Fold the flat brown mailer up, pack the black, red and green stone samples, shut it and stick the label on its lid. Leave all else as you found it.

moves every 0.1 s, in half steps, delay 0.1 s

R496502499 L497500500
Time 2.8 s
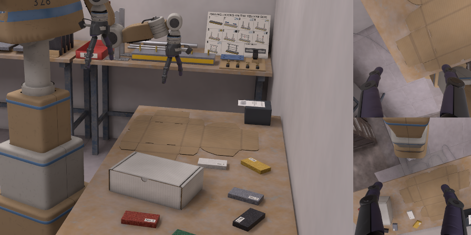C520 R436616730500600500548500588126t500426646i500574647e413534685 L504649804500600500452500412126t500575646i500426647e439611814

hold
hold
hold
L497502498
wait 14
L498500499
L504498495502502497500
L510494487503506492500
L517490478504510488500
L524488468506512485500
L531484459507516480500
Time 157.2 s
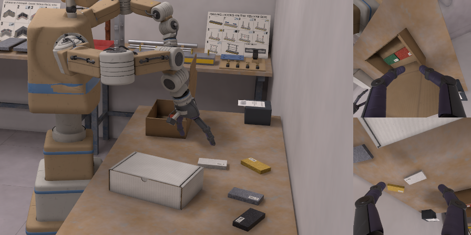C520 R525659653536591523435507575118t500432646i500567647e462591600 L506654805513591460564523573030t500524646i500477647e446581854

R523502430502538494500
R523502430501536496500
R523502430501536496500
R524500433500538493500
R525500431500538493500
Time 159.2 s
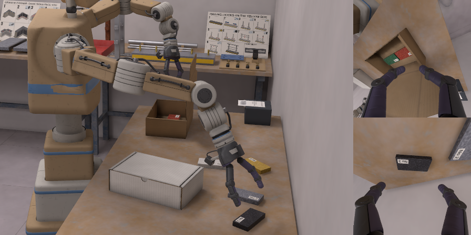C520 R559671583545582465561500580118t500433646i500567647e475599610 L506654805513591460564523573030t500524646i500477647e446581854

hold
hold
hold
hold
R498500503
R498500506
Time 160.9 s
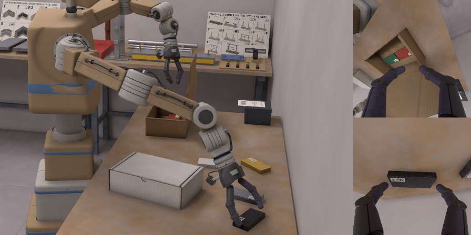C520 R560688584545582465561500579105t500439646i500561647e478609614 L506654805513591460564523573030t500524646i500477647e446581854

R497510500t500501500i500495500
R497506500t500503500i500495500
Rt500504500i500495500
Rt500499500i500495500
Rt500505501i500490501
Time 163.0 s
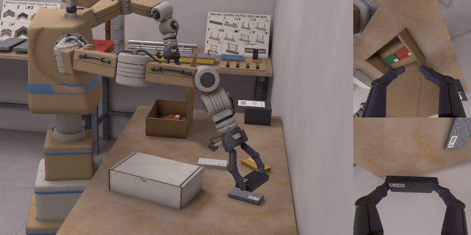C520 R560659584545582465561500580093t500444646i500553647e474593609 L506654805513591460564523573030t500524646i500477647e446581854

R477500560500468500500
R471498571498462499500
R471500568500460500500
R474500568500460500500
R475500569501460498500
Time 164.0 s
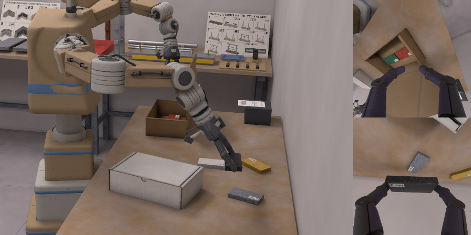C520 R547659619558582501498500600093t500444646i500553647e456594596 L506654805513591460564523573030t500524646i500477647e446581854

R458500571500462500500
R454502573502460501500
R456502575502460501500
R458502571500462500500
R457502573500462500500
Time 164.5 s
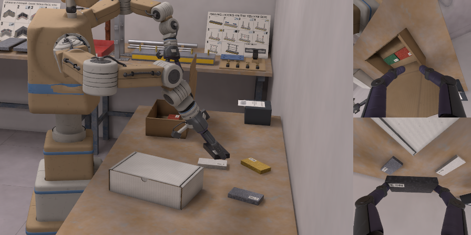C520 R536659639554582521463500593093t500444646i500553647e453596594 L506654805513591460564523573030t500524646i500477647e446581854

R456500575502460501500
R456500575500460500500
R458500571500462500500
R458500571502462501500e517484510
R457502573502460501500
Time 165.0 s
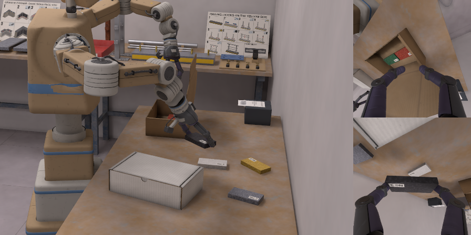C520 R524659659543582538432501574093t500444646i500553647e455595595 L506654805513591460564523573030t500524646i500477647e446581854

R457500573500462500500
R457502573500462500500
R457502573500462500500
R450502580500466500500
R443502585500472500500
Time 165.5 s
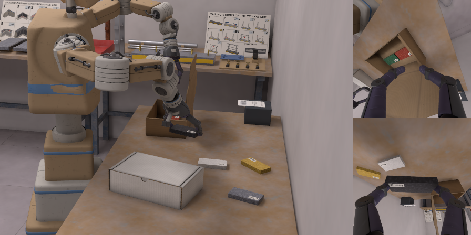C520 R512660679526582551411501545093t500444646i500553647e464593601 L506654805513591460564523573030t500524646i500477647e446581854

R440502590502474501500
R438502588502474501500e551478546
R438502588500474500500
R442502589500476500500
R460504595500482500500
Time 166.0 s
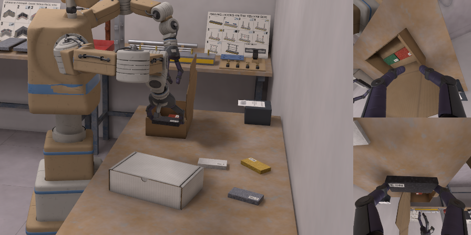C520 R496660704513582555402501522093t500444646i500553647e479590615 L506654805513591460564523573030t500524646i500477647e446582854

R480504603502488501500
R502502607
R516504605501498498500e543486605
R521502604e531484604
R524502604e523490603
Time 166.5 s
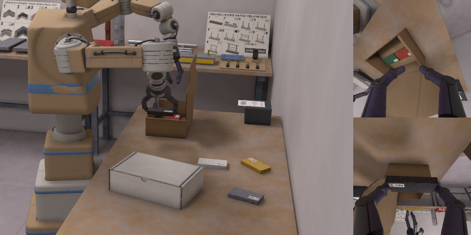C520 R494661732508582556401500514093t500444646i500553647e492589643 L506654805513591460564523573030t500524646i500477647e446581854

R526504605e514494604
R526510598e506498598
R522538570
R515568539
R512584514
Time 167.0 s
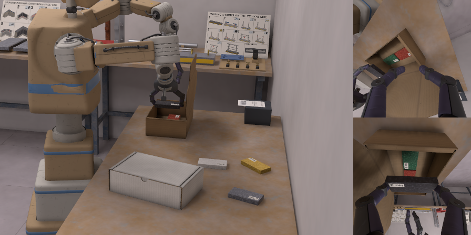C520 R500667757508582556401500514093t500444646i500553647e495595666 L505654806513591460564523573030t500524646i500477647e446581854

R508586499
R505568494
R503542492
R502524494
R501516496t500531498i500454492
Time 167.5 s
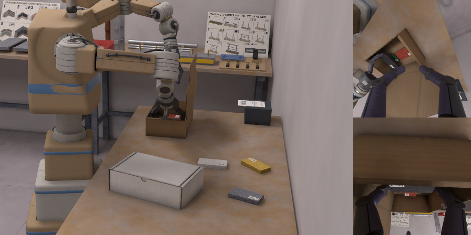C520 R501684758508582556401500514093t500444646i500553647e494606668 L506654805513591460564523573030t500524646i500477647e446581854

Rt500511500i500484500
R500504497t500499500i500501500
Rt500497500i500503500
Rt500495500i500504500
Rt500494500i500507500
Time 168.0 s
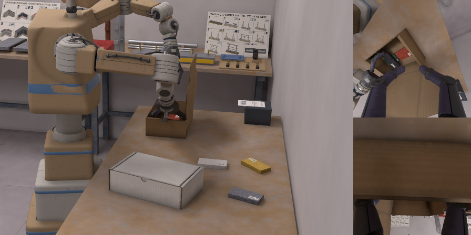C520 R501685758509582557401500514099t500441646i500556646e494607668 L506654805513591460564523573030t500524646i500477647e446581854

Rt500496500i500505500
Rt500499500i500502500
Rt500502500
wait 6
R498500496
R499500494
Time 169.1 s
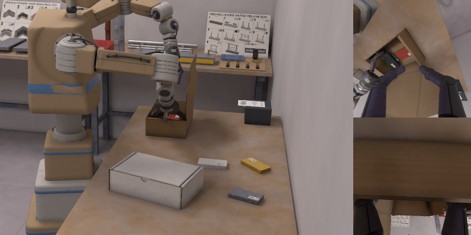C520 R501685758509582557401500514106t500438646i500561647e494607667 L506654805513591460564523573030t500524646i500477647e446581854

R499502494
hold
hold
hold
R498458499
R497416498t500504500i500495500e504426495
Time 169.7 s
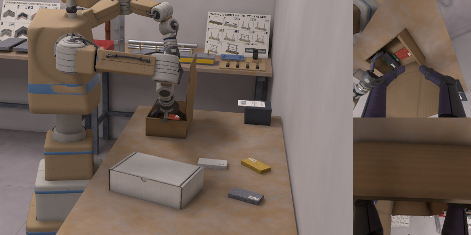C520 R501684757508582556401500514106t500438646i500561647e495605666 L506654805513591460564523573030t500524646i500477647e446582854

R496402492
R495404484t500510500i500490500
R487428455504494501500t500510500i500488500
R478448426508488499500t500508500i500488500
R475464408508486499500t500505500i500488500
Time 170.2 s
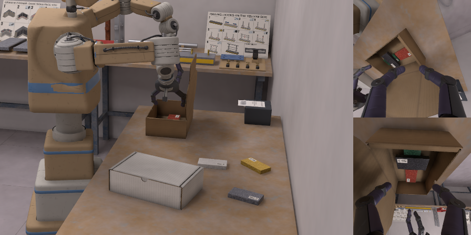C520 R500660751508581559401501512083t500449646i500549647e494590654 L506654806513591460564523573030t500524646i500477647e446581854

R477470405508486499500t500505500i500488500
R486470406511484498500t500506500i500488500e464486382
R496466406512480497500t500508500i500488500e453486384
R500460407514478498500t500508500i500488500
R503458407514480498500t500511500i500488500
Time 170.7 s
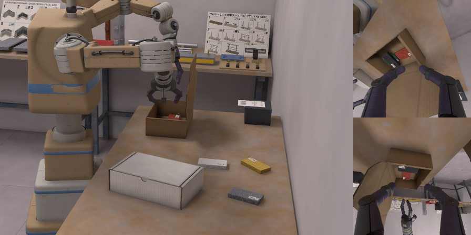C520 R496650726500574567400503497056t500459646i500532647e484589623 L505654805513591460564523573030t500524646i500477647e446581854

R503460407514480498500t500512500i500494500
R502462414511480498500t500512500i500495500
R501478446508486499500t500512500i500496500
R500494480t500507498i500487496
Rt500504500i500498500
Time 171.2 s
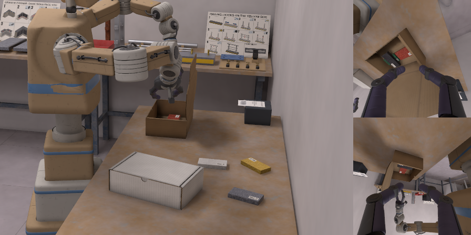C520 R496641706491567574402506483028t500477646i500521647e472590607 L505654805513591460564523573030t500524646i500477647e446581854

Rt500509497i500487496
Rt500519493i500477489
Rt500499501i500505502
Ri500513505 B500503498
B498512491
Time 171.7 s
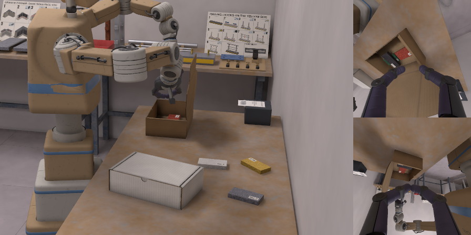C520 R496641707491567573402506483006t500486644i500509643e471590608 L506654805513591460565523573030t500524646i500477647e446581855

B496524481
B495536471
B493546463
B492553458
B492558455
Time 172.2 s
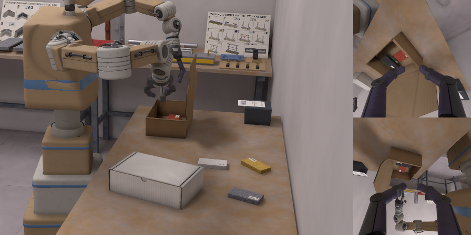C520 R489641715498567574400506493023t500480646i500519647e451590621 L508654812509591459571523566030t500524646i500477647e454581870

B493559453
B493558454
B493555457
B493548462
B494536471
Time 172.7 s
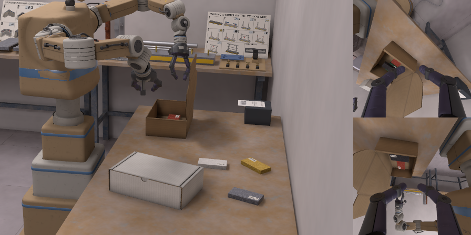C520 R478641732511567573401506510023t500480646i500520647e426590644 L513654824502591458582523553030t500524646i500477647e470581889

B496526479
B498514489
hold
hold
hold
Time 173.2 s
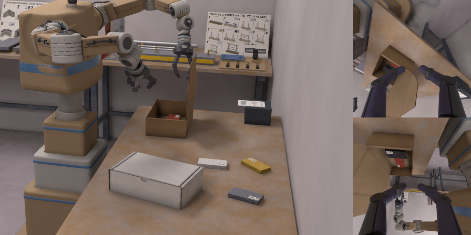C520 R476641737515567572401506515023t500480646i500520647e420590651 L515654827499591458584523549030t500524646i500477647e475581893

hold
R504498501 L497500500498502499500i500501500
R532488494504500498500 L498494496493512492500t500497500i500505499
R565474487511500496500 L498486489485522486500t500487496i500519493
R579468485512498494500 L500482487480526483500t500496499i500506498
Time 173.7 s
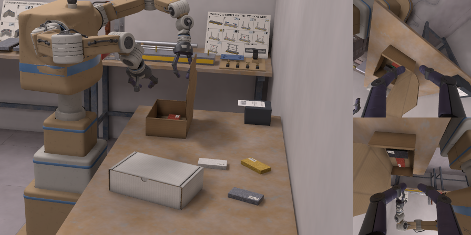C520 R481639736515565574401506515023t500480646i500520647e423589652 L515653826500589455588521543025t500522646i500480646e473582895

R583466483512498494500 L501484488480528483500t500488496i500518493
R578464484511500496500 L503484490480528483500t500505503i500491504
R574460486511500496500 L507484488480526483500
R570450490511500496500 L520482483482526484500t500508503
R568444494509500494500 L537482481482528484500
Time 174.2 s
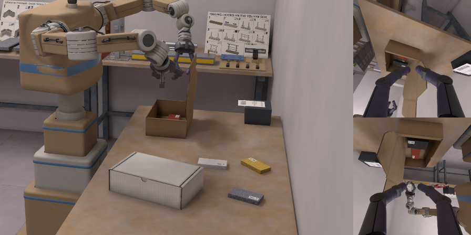C520 R501629732516557581401508514023t500480646i500520647e432588658 L517648823501581441598513518015t500518646i500485645e471584898

R565442494509500494500 L554482478480528483500
R559444495508500496500 L559482479480526483500
R535464497505500496500 L535490487488516489500
L509498494
R494500501
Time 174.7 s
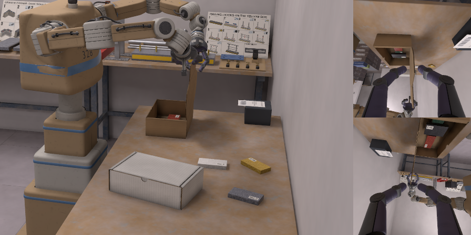C520 R518614730517550585401510514023t500480646i500520647e443582668 L529643817496571429600500493024t500521646i500480647e477585890

hold
L497502500
hold
R499504502
hold
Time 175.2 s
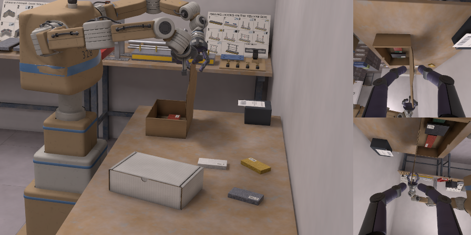C520 R517614730518550585402511514023t500480646i500520647e443582668 L529643817496571429600500494024t500521646i500480647e477585890

R496504502
hold
hold
hold
R500512517
R503522535
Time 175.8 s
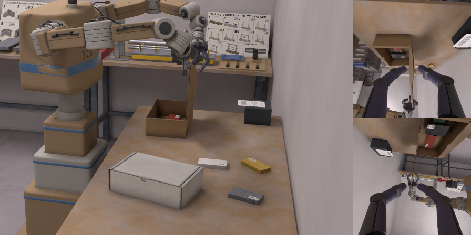C520 R518615732518550585402511514023t500480646i500520647e443583669 L529643817496571429600500494024t500521646i500480647e477585890

R505528544
R503526542500502500500t500505500i500495500
R502522534
R501516526t500505500i500494500
R501512518t500505500i500494500
